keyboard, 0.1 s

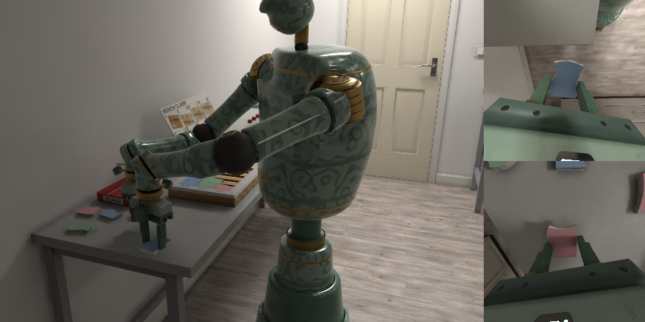R -339 653 1354, -2 100 1, 34 0 94, 49. L -242 608 1092, 0 100 -1, 81 -1 -58, 49. Base. Camera 708, 0 33 94, 100 1 0

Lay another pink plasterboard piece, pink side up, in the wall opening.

R> d11 r11 s9 q8 x10 L> x10
